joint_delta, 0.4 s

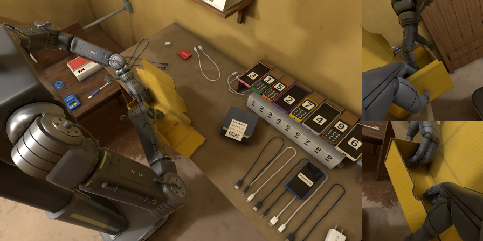R joints 25 34 -72 118 18 -69 39, 336 -28 872, -13 -7 -99, 79 60 -15, 81, tips 13 -7 103, 18 89 104, 3 90 105, -10 90 102, -23 88 86. L joints 40 53 -80 102 -75 37 122, 352 107 878, -17 -22 -96, -16 97 -19, 9, tips 14 -33 99, 18 -55 103, 3 -56 103, -10 -58 102, -23 -62 91. Torso joints 851. Base. Camera 167 -533 1668, 29 46 -84, 77 -64 -9

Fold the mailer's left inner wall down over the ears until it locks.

R508489495469541496483499t500501500i500500500m507493503r500500500l500500500 L532478454487437498573491t502480491i500515495m500508499r500504499l500507500 T499 B500500500
